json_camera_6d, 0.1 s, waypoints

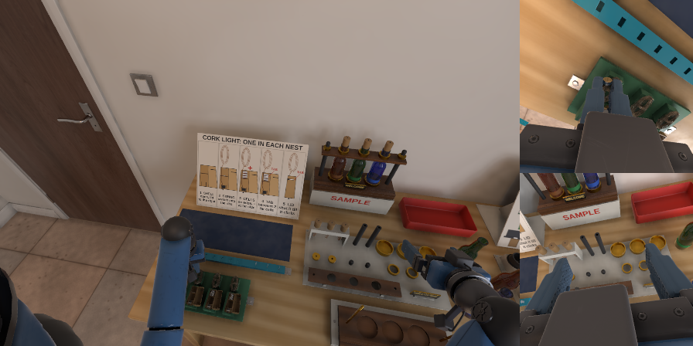R 399 184 600, 15 -19 97, 98 13 -12, 94. L -211 304 818, 1 70 72, 98 -15 14, 11. Base. Camera 866, 0 -68 -73
{"right": {"position": [0.399, 0.184, 0.600], "rotation": [0.105, -0.972, -0.211, 0.983, 0.133, -0.123], "gripper": 0.094}, "left": {"position": [-0.211, 0.304, 0.818], "rotation": [-0.204, -0.700, 0.684, 0.979, -0.151, 0.137], "gripper": 0.011}, "base": [0.000, 0.000, 0.000]}

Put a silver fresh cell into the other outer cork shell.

{"right": {"position": [0.399, 0.184, 0.599], "rotation": [0.104, -0.973, -0.207, 0.983, 0.132, -0.128], "gripper": 0.094}, "left": {"position": [-0.203, 0.332, 0.795], "rotation": [0.179, -0.715, 0.676, 0.984, 0.128, -0.125], "gripper": 0.010}, "base": [0.000, 0.000, 0.000]}
